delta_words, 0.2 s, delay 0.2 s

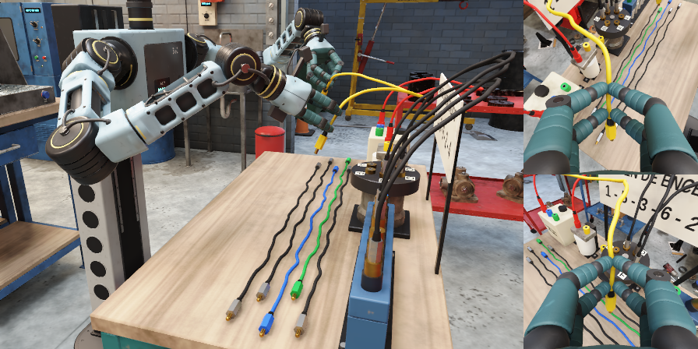R 133 181 827, 79 51 34, 40 -2 -91, 0, tips 18 -4 131, 19 9 132, -19 10 132, -19 -8 131. L 181 155 1173, 19 71 -68, -98 6 -21, 0, tips 18 3 129, 19 -10 130, -19 -10 129, -19 7 128. Base. Camera 417, 0 34 94, 100 0 0

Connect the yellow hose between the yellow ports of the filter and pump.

R right 42 up 1 away 54 tipaway 2 cw 14 tipright 11t500532475i500452456m500453457r500546457 L right 13 up 22 near 30 tipnear 8 ccw 14 tipright 4t500472479i500543463m500539467r500462466
